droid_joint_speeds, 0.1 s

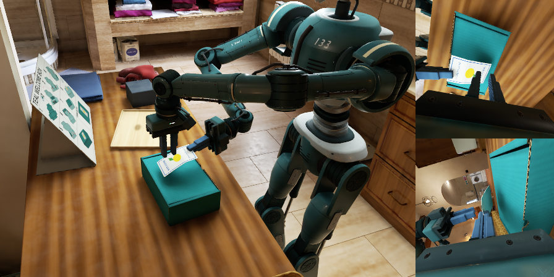R joints 64 23 -111 111 -30 -79 -161, 482 7 139, 95 29 -14, -15 0 -99, 0. L joints 98 11 -109 63 -75 77 -29, 564 51 178, 2 -2 -100, 98 19 1, 18. Torso joints 491. Base. Camera 761 869 778, -30 -78 -55, -94 34 3

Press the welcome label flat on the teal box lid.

[-0.03, -0.06, 0.00, -0.02, -0.04, 0.01, 0.00, 1.00, -0.02, -0.10, 0.01, -0.09, 0.00, 0.04, -0.13, 0.85, 0.000, 0.000, 0.000, 0.00]
